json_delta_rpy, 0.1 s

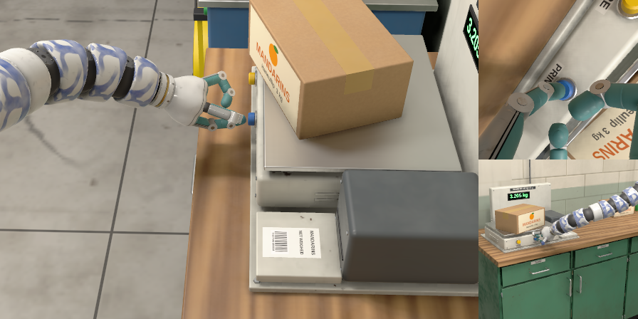R 245 -1041 918, -44 -73 -53, -27 -45 85, 10, tips 0 0 146, 17 10 109, -17 10 108. Camera -451 -362 1755, 51 -50 -70, -69 -72 1

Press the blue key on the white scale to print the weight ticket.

{"arm": {"position": {"x": 10.9, "y": 10.9, "z": 2.2}}}
